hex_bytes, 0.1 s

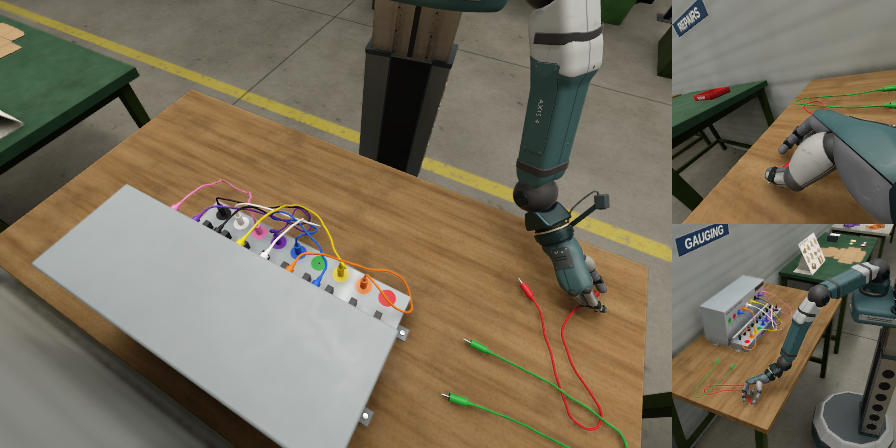R 507 605 226, 75 58 -32, -38 -1 -92, 15, tips 17 26 125, 15 68 126, 6 45 66. Camera 1447, -1 83 55, 100 1 0

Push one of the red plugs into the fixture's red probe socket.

8218157F582375A799D718008008008008008008007F981C
